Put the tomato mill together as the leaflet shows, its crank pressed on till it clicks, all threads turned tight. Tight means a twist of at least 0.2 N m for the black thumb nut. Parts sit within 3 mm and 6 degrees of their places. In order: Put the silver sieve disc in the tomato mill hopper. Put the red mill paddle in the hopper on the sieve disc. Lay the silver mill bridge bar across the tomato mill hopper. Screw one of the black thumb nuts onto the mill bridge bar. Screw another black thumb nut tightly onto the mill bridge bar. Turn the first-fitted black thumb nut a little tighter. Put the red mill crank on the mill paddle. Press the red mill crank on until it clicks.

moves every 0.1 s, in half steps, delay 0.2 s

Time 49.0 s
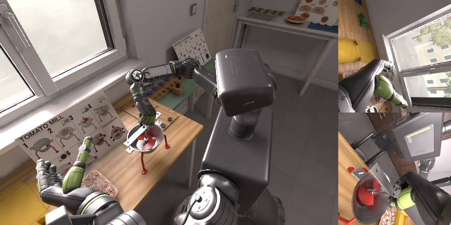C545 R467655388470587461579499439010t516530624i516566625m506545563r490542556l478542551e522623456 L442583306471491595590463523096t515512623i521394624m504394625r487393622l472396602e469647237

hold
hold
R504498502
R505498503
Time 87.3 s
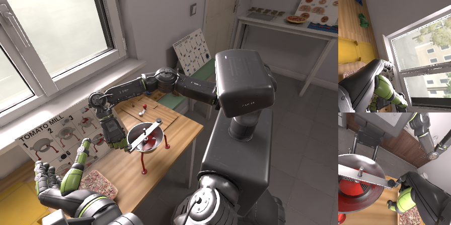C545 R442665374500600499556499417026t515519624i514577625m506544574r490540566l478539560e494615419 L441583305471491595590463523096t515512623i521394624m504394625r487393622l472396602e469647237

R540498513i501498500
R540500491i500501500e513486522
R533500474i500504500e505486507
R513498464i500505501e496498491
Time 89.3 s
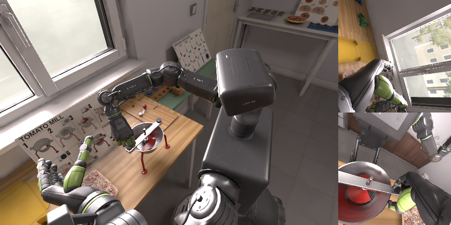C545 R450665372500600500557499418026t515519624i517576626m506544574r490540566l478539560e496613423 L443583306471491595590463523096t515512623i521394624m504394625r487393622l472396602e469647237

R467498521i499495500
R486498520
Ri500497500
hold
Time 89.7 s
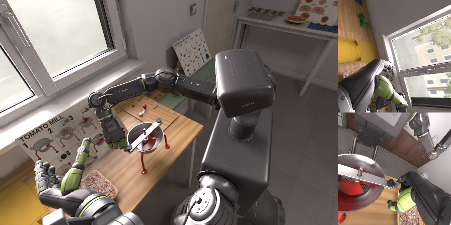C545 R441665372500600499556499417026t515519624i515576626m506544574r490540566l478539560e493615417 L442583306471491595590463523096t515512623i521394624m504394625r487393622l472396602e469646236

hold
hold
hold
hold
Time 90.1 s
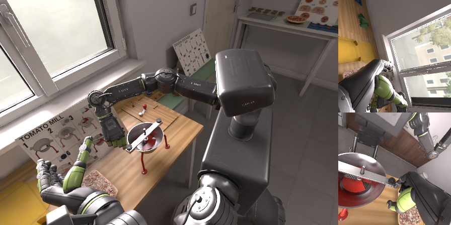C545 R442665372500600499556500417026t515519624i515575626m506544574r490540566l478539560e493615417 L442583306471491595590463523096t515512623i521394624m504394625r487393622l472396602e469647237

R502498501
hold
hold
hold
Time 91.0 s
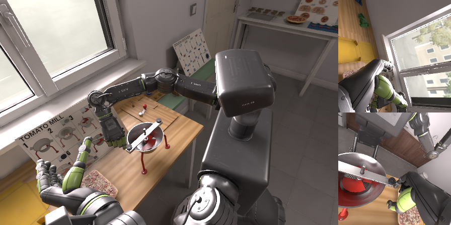C545 R442665373500600499556500417026t515519624i514575626m506544574r490540566l478539560e494614418 L442583306471491595590463523096t515512623i521394624m504394625r487393622l472396602e469647237

R514498512i502500499
R514500512i502501500
R515500510
R516500508i501504501
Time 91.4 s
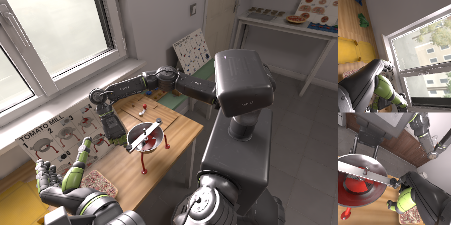C545 R443664375500600499556500417024t515519624i515572625m506544574r490540566l478539560e495614421 L442583306471491595590463523096t515512623i521394624m504394625r487393622l472396602e469646236

R517500506
R518500504i500506501
R517500502i500507501
R517500497i500508501
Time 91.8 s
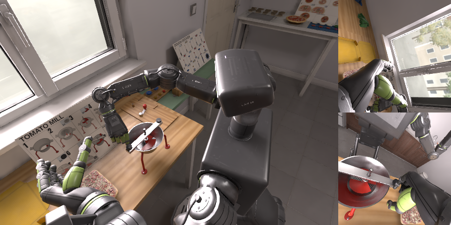C545 R445664377500600499556500417023t515519624i516571625m506544574r490540566l478539560e496613425 L442583306471491595590463523096t515512623i521394624m504394625r487393622l472396602e469647237

R516500495
R515500492i499509500
R514500489i499510500
R513500488i499511501
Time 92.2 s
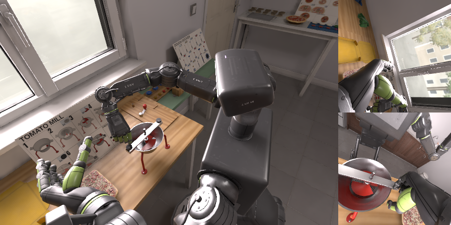C545 R448665377500600500556500417023t515519624i516570625m506544574r490540566l478539560e498613427 L442583306471491595590463523096t515512623i521394624m504394625r487393622l472396602e469647237

R510498485i498512501
R506498483i498512501
R502498483i497511500
R497498483
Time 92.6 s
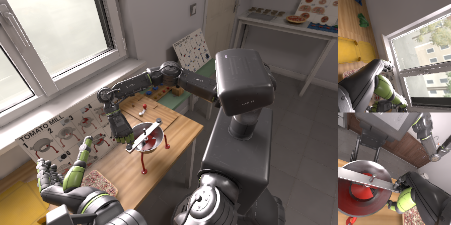C545 R450665376500600500556500417025t515519624i517574625m506544574r490540566l478539560e498613427 L442583306471491595590463523096t515512623i521394624m504394625r487393622l472396602e469647237

R495498484i496506500
R494498486i497500500
R495498488i498496500
R496498496i500493500
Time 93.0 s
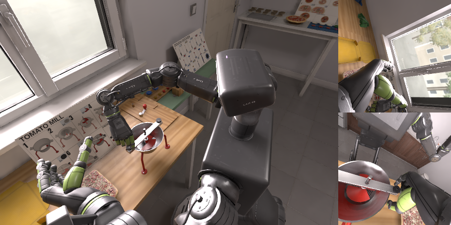C545 R449665372500600500557500418030t515519624i514585626m506544574r490540566l478539560e497613425 L442583305471491595590463523096t515512623i521394624m504394625r487393622l472396602e469647237

R494498499i501493500
R492498498i501492500
R492498498i501490500
R490498502i501490499
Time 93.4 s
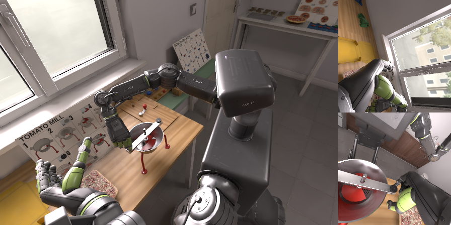C545 R447665371500600499556499417029t515519624i513582626m506544574r490540566l478539560e496613423 L442583306471491595590463523096t515512623i521394624m504394625r487393622l472396602e469647236

R489500508i501489499
R490500511i502489499
R494498513i502488499
R497498514
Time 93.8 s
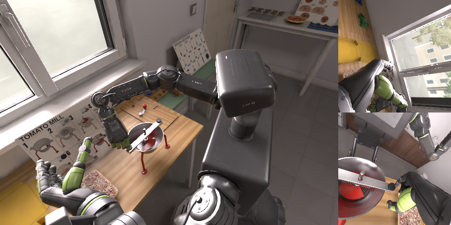C545 R445665370500600499556499417028t515519624i513579626m506544574r490540566l478539560e495614420 L442583305471491595590463523096t515512623i521394624m504394625r487393622l472396602e469647237

R498498517i503487498
R499500520i503487498
R501500521i503486498
R507498521
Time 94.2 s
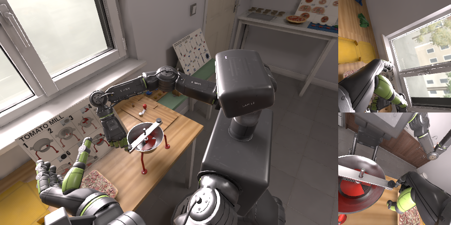C545 R443665372500600499556499417027t515519624i513577625m506544574r490540566l478539560e494614420 L442583305471491595590463523096t515512623i521394624m504394625r487393622l472396602e469646236

R512498521i503487498
R513500522
R505498498500498500500i503490499
Ri504491499
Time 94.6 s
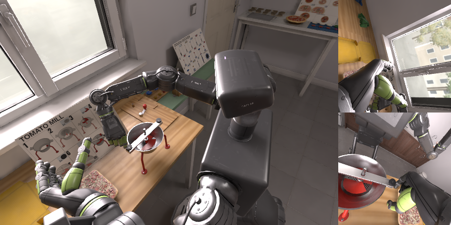C545 R443664374499600499555499416024t515519624i514573625m506544574r490540566l478539560e495614422 L442583305471491595590463523096t515512623i521394624m504394625r487393622l472396602e469646236

R504498496i500504501
Ri498509501
Ri498509501
Ri498509501
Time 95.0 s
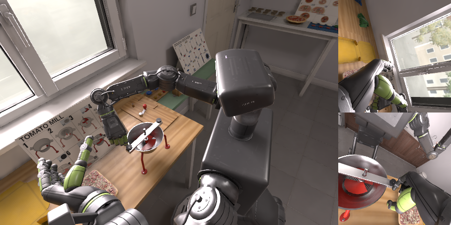C545 R443664374499600499555499417021t515519624i517566624m506544574r490540566l478539560e495614421 L443583306471491595590463523096t515512623i521394624m504394625r487393622l472396602e469647237

R504496500501498498500i499509501
R504490500i499509501
R505482498i499509501
R508472497i499508501
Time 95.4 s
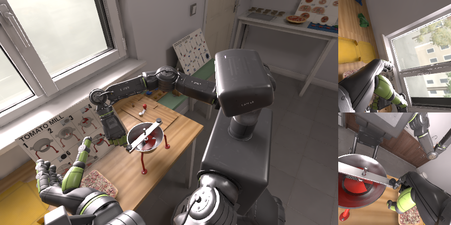C545 R442664374500600499556499417023t515519624i515571625m506544574r490540566l478539560e494614419 L442583306471491595590463523096t515512623i521394624m504394625r487393622l472396602e469647237

R507472499i499507501
R504484502i500501500
Ri501496500
R502498501
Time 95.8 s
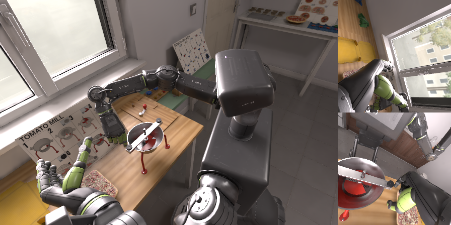C545 R443660373500600499556499417028t515519624i514579626m506544574r490540566l478539560e494612419 L442583306471491595590463523096t515512623i521394624m504394625r487393622l472396602e469647237

Ri500497500
Ri500499500
Rt500495501i501506501m499500508
Rt500484502i501517501m498509530
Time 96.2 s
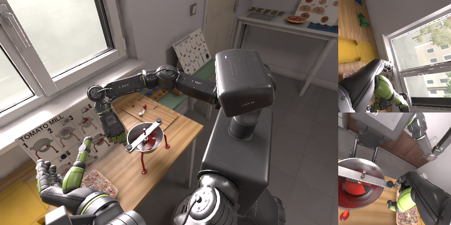C545 R443660373500600499556499417026t515518624i515575626m506544575r490540566l478539560e494612419 L442583306471491595590463523096t515512623i521394624m504394625r487393622l472396602e469647237

Rt500475500i504524499m499537546
Rt500476498i506520498m499552540
Rt500485497i507514497m502547517
Rt500493498m502530503
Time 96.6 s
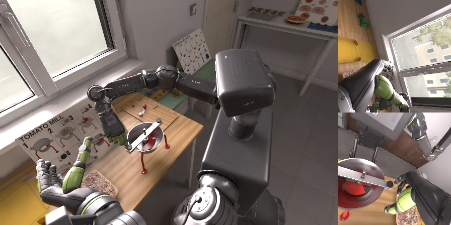C545 R443659373500600499556499417087t515492624i520601625m505586625r490540566l478539560e494612419 L442583306471491595590463523096t515512623i521394624m504394625r487393622l472396602e469647237

Ri502503499
hold
hold
hold
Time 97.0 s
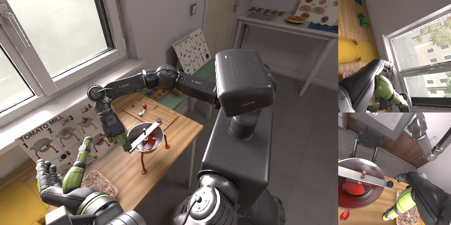C545 R443660373500600499556499417096t515488623i523606624m506606625r490540566l478539560e494612419 L442583306471491595590463523096t515512623i521394624m504394625r487393622l472396602e469647237

hold
R508500497t500510502i500492502m500494500
R513502496t500517502i500483502m500488500
R516502495t500515501i500485501m500488500
R514502494t500511500i500490500m500488500
R514502494499502502500t500510500i500490500m500488500
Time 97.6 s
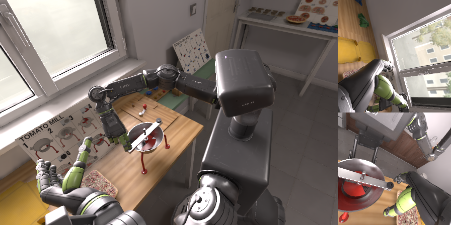C545 R445660372500600499556499417075t515503625i523591626m506595625r490540566l478539560e495612421 L442583306471491595590463523096t515512623i521394624m504394625r487393622l472396602e469647237

R515502492t500513500i500490500m500488500
R515502492t500512500i500490500m500488500
R514502494t500499500i500500499m500499500
R514502494t501509498i500494499m500494499r500500499l500500499
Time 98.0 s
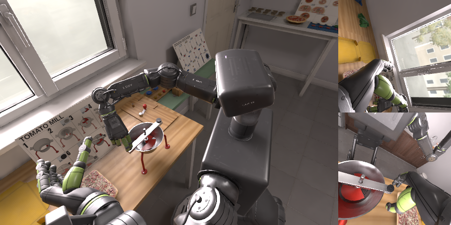C545 R447661370500600499556500417048t515517625i523579626m506580626r490540566l478539560e496612423 L442583306471491595590463523096t515512623i521394624m504394625r487393622l472396602e469647237

R514502494t500503500i500495500m500495500r500500501l501500500
R516502495m500495500r500500501
R514502494t500507499i500497500m500496499r500501500
R509504496t502523494i499489498m500490497r500500497l500500498
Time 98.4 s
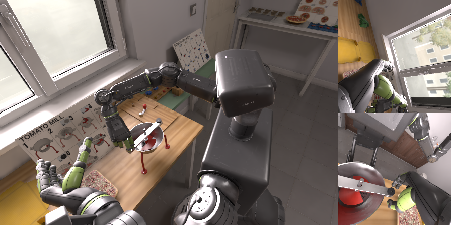C545 R450662369500600499556499417039t515520625i523574625m506575625r490540566l479539560e497612425 L442583306471491595590463523096t515512623i521394624m504394625r487393622l472396602e469647237

R504508500t500498500i501500500m500499500r499500500l499500500
R504512502m500503501r500500501l500500501
R504512502t499489503i501503501m500502502l500500501
R504508502
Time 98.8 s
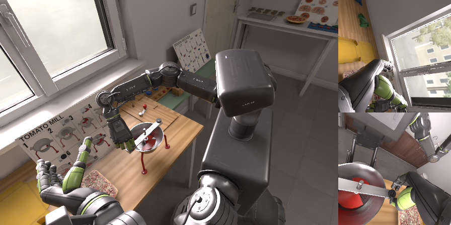C545 R451665368500600499556499417034t515523624i524572625m506572625r490540566l479539560e497612425 L442583306471491595590463523096t515512623i521394624m504394625r487393622l472396602e469647237

R502504501t500501500
R503502499
hold
R504498502
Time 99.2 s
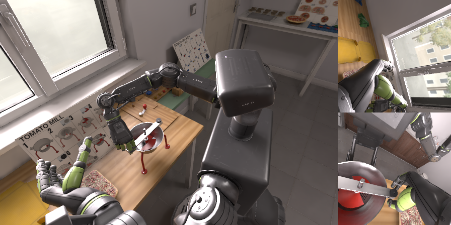C545 R451666368500600499556499417033t515523624i524571626m506571626r490540566l479539560e497613425 L442583306471491595590463523096t515512623i521394624m504394625r487393622l472396602e469647237

Rt500505500i500494500m500494500
hold
Rt500505500i500494500m500494500
Rt500504500i500494500m500499499
Rt500504500i500494500
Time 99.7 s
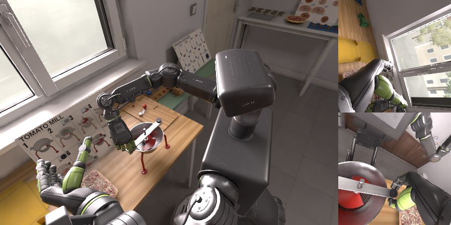C545 R451666368500600499556499417025t515527624i524565626m506568626r490540566l479539560e497613425 L442583306471491595590463523096t515512623i521394624m504394625r487393622l472396602e469647237

Rt500504500i500499500
Rt500507498i499495498m500493498r500500499
Rt502521492i497487495m499485495r500500497l500501498
Rt504533484i496479492m499478491l501500497
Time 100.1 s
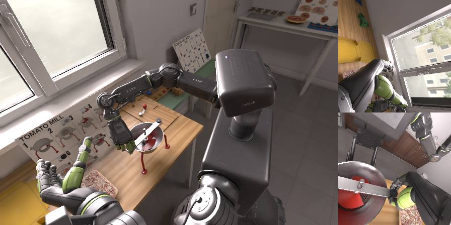C545 R451666368500600499556499417019t515531624i524562626m506569626r490540565l478539559e497613425 L442583306471491595590463523096t515512623i521394624m504394625r487393622l472396602e469647237

Rt504536482i496479491m499477490r500500497l501501497
Rr500500497l501501497
Rr500500497
Rm499476489r500500497l500500498
Rr500500497l500500498
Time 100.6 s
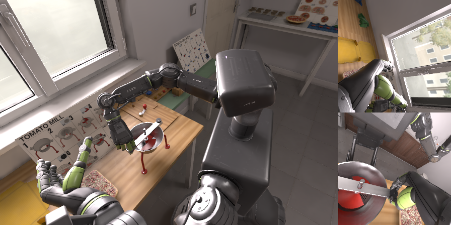C545 R451666368500600499556499417018t516532624i524562625m506568626r490540561l479540555e497614426 L442583306471491595590463523096t515512623i521394624m504394625r487393622l472396602e469647237

hold
R502498501500500500500i497480492r500501498l500501498
hold
hold
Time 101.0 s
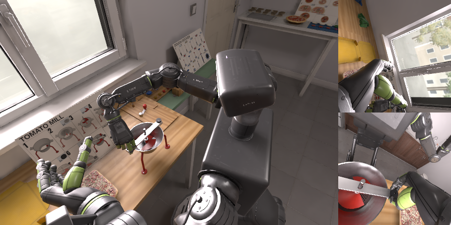C545 R451666368500600498556499417017t515532624i523561625m505568626r491540558l479540553e497614426 L442583306471491595590463523096t515512623i521394624m504394625r487393622l472396602e469647237

Rr499501499l500501499
R504498502500500500500
hold
Rr500501499
hold
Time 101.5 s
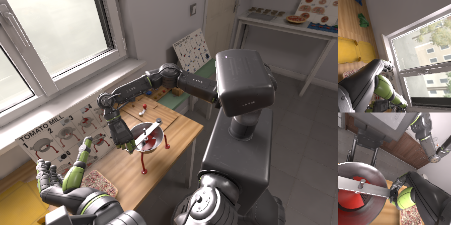C545 R451666368501600498557497418017t515532624i523561625m504568626r490542557l478542551e497614426 L442583306471491595590463523096t515512623i521394624m504394625r487393622l472396602e469647237

Rt504534484i498481493m501477490
Rt502517494i499491497m501489496
Rt500499500i499500500m499500500
Rt500498500i499503500m499503500
Rt500496500i499504500m499505500
Rt501489500i500511500m500509500r500498502l500499502
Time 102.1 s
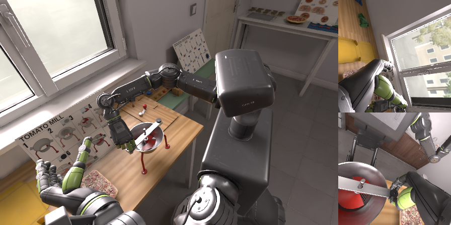C545 R451666369501600498556498417020t514530624i524562626m505568626r490542556l478542551e497614426 L442583306471491595590463523096t515512623i521394624m504394625r487393622l472396602e469647237

Rm501504499r500499504l500498503
R503498499t500494500m501500499r500499503l501498506
Ri500501499r500499506l500499504
R500496500502500501500t500499501i500501500m501500500l500500503
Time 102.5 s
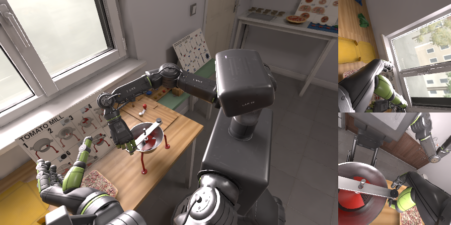C545 R451666369501600498556498417038t515521624i524573626m505575626r490541559l478540554e497614426 L442583306471491595590463523096t515512623i521394624m504394625r487393622l472396602e469647237

R496492498503502504500t500499500i500501500m501500500r500500504l500500502
R496492498503502504500r500500502
Rr500500502
R502498501l501500501
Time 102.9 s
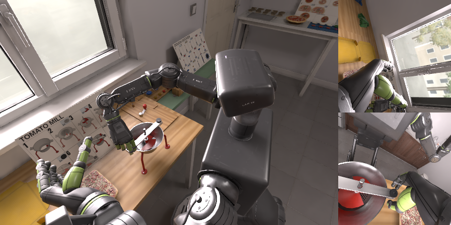C545 R450665368500600500556500417040t515519624i524574626m506574625r490540564l478540558e497613425 L442583306471491595590463523096t515512623i521394624m504394625r487393622l472396602e469647237

hold
Ri500498500m500499500l500499501
R504500500t500504500i500497500m500498500
R506504501t501517497i499491498m500492498r500500498l500500498
R505504503t500504500i500495500m500495500r499500500l501500500
R505502503t500501501i500496501m500496501r500500501
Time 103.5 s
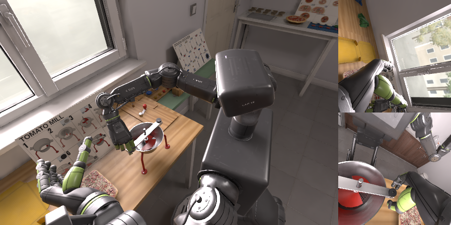C545 R450665368499600500556500417036t515522624i524572625m506573625r490540566l478539560e497613425 L442583306471491595590463523096t515512623i521394624m504394625r487393622l472396602e469647237

R504500502501500498500t500494502i501498501m500502501r500500501l500500501
Ri500495500m500502500
R504500502500500500500t500498500i500494500
Rt500504499i500498499m500498499
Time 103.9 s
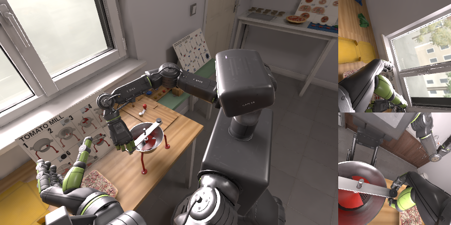C545 R451666368500600500556500417029t515524625i524565626m506570625r490540566l479539559e497613425 L442583306471491595590463523096t515512623i521394624m504394625r487393622l472396602e469647237

Rt501520495i499491497m500490497r500500498l501500499
Rt503533488i498485494m499484494r500500497l501500497
Rt504535484i497481493m499482493r500500497
Rt503526489i497486494m499485494r500500497l501500497
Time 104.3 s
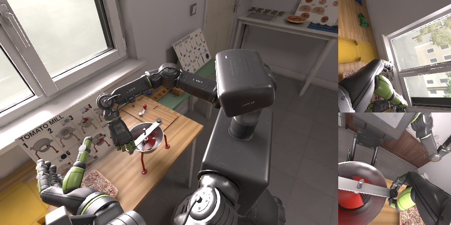C545 R451666368500600500556500417020t515531623i524563625m506568624r490540565l479539559e497613425 L442583306471491595590463523096t515512623i521394624m504394625r487393622l472396602e469647237

Rt503527489i497486495m499483494r500500497
Rt503530487i497483494m499481493r500500497l500500498
Rt504534484i497481493m500480492r500500497l500500498
R500498500l500500498
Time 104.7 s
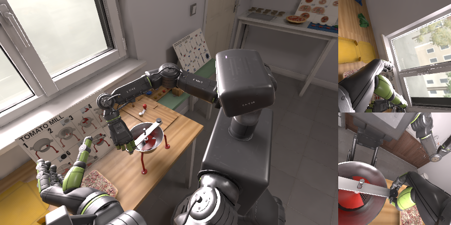C545 R451666368500600500556500417018t515532623i524562625m505568625r490540561l479539555e497613425 L442583306471491595590463523096t515512623i521394624m504394625r487393622l472396602e469647237

Rm500479491r500500498
Rt501517494i498491497m499490496r500500499
Rt499500500i499500500m499500500r500500501l500500501
Rt500498500i500502500m499503500
Rt500496500i500504500m499505500
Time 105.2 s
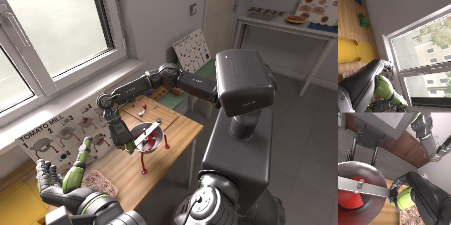C545 R451666368500600500556500417019t515531623i524562625m506568625r490539559l479539553e497613425 L442583306471491595590463523096t515512623i521394624m504394625r487393622l472396602e469647237

Rt500491500i500510499m500509500r500500502l500500502
Rt500491500i500510499m500505500r500501504l500500504
Rt500494501i500507500m501499500
Rt500496500m500498500r500501503
